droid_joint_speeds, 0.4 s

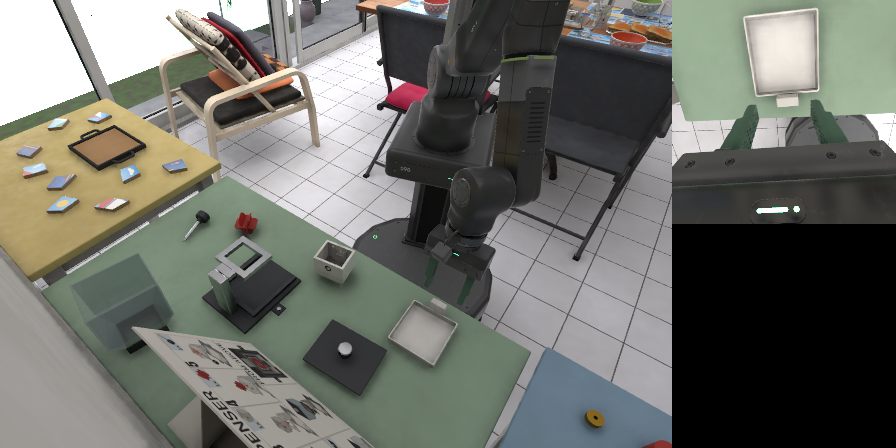R joints -22 48 104 -16 21 53, 518 96 89, 17 -4 -99, -27 -96 0, 60. Torso joints 456. Camera 1022 73 724, -66 -27 -70, -36 93 -1

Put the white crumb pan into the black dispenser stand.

[0.01, 0.04, 0.03, -0.06, -0.07, 0.06, 0.46, 0.000]
